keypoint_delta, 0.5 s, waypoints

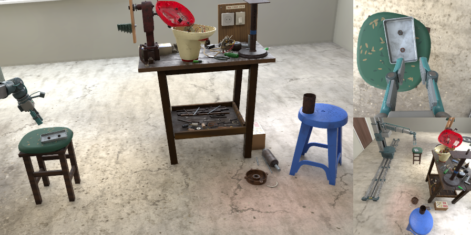R -788 810 1746, 32 94 9, 29 0 -96, 28. Base. Camera 1340, -3 43 90, 100 6 0

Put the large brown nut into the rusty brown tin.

R512581533493499505499500508
